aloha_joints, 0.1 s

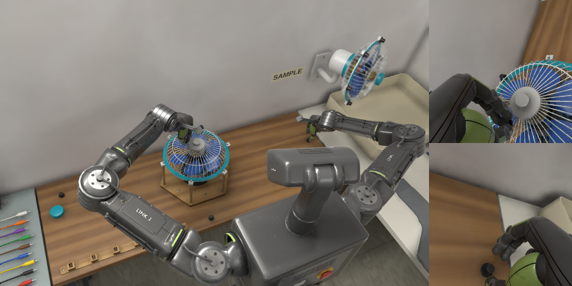R joints 95 70 -120 92 50 -48 77, 518 -475 38, 0 0 -100, 85 -52 0, 29, tips 15 25 124, 24 69 125, 6 68 125, -10 40 66, -21 39 59. L joints 110 39 -106 97 98 -49 12, 531 90 230, -1 -1 -100, -70 72 0, 5, tips 16 -37 124, 23 -55 125, 6 -59 125, -10 -43 56, -22 -42 51. Torso joints 401. Base. Camera -281 403 1222, 58 -31 -76, -41 -91 6
[1.921, 0.688, -1.842, 1.691, 1.715, -0.859, 0.210, 0.05, 0.016, -0.037, 0.124, 0.023, -0.055, 0.125, 0.006, -0.059, 0.125, -0.010, -0.043, 0.056, -0.022, -0.042, 0.051, 1.661, 1.220, -2.099, 1.610, 0.877, -0.833, 1.338, 0.30, 0.015, 0.025, 0.124, 0.024, 0.069, 0.125, 0.006, 0.068, 0.125, -0.010, 0.040, 0.066, -0.021, 0.039, 0.059, 0.401, 0.000, 0.000, 0.000]

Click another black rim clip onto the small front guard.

[1.817, 0.597, -1.790, 1.382, 1.866, -0.892, -0.139, 0.00, 0.016, -0.050, 0.120, 0.022, -0.049, 0.123, 0.006, -0.053, 0.122, -0.010, -0.043, 0.056, -0.021, -0.042, 0.051, 1.661, 1.221, -2.100, 1.610, 0.877, -0.833, 1.338, 0.30, 0.015, 0.025, 0.124, 0.024, 0.069, 0.125, 0.006, 0.068, 0.124, -0.010, 0.040, 0.066, -0.021, 0.039, 0.060, 0.401, 0.000, 0.000, 0.000]
